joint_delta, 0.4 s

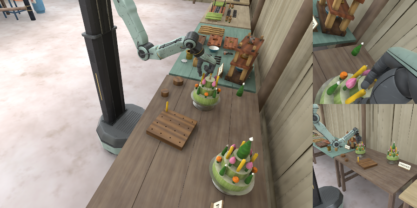R joints 8 26 98 26 -94 -36, 679 20 245, 1 1 -100, 80 61 1, 10, tips 19 35 149, 21 77 150, 8 52 82, -14 50 74. Torso joints 713. Base. Camera 864 -994 847, -34 67 -66, 88 47 2

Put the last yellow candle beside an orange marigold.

R506510522503471512501t500499500i500501500m500499506r500499505 B500500500
